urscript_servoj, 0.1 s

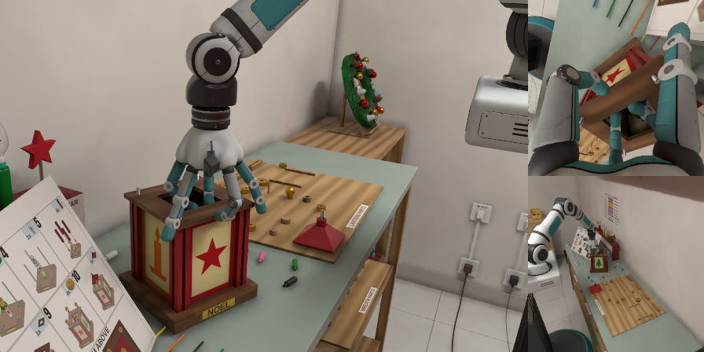R joints -41 52 81 1 46 64, 526 418 178, -1 1 -100, 92 -39 -1, 39, tips 0 -29 132, 100 -32 140, 16 21 132, -16 21 132, -90 -29 145. Torso joints 830. Base. Camera 155 1086 526, 36 -87 -34, -91 -40 6
servoj([-0.7241, 0.9135, 1.4169, 0.0215, 0.8106, 1.1154])
rq_move(193)
set_thumb([0.000, -0.029, 0.132])
set_index([0.100, -0.032, 0.140])
set_middle([0.016, 0.021, 0.132])
set_ring([-0.016, 0.021, 0.132])
set_little([-0.090, -0.029, 0.145])
set_torso([0.830])
set_base([0.000, 0.000, 0.0000])

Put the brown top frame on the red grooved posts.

servoj([-0.7243, 0.9127, 1.4177, 0.0210, 0.8106, 1.1158])
rq_move(195)
set_thumb([0.000, -0.030, 0.132])
set_middle([0.017, 0.021, 0.132])
set_ring([-0.017, 0.021, 0.132])
set_little([-0.089, -0.029, 0.145])
set_base([0.000, 0.000, 0.0002])
